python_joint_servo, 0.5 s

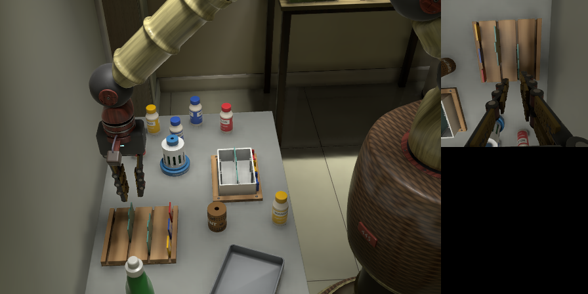R joints 25 37 22 74 0 46 89, 649 -290 112, 0 0 -100, 91 -41 0, 22. Torso joints 282. Base. Camera 797 497 914, -32 -68 -66, -90 44 -2
arm.servo_j([0.441, 0.650, 0.387, 1.298, 0.004, 0.801, 1.550])
arm.gripper.move(0.022)
torso.move(0.282)
base.move(0.000, 0.000, 0.000)

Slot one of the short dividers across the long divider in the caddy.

arm.servo_j([0.435, 0.671, 0.381, 1.275, 0.004, 0.800, 1.565])
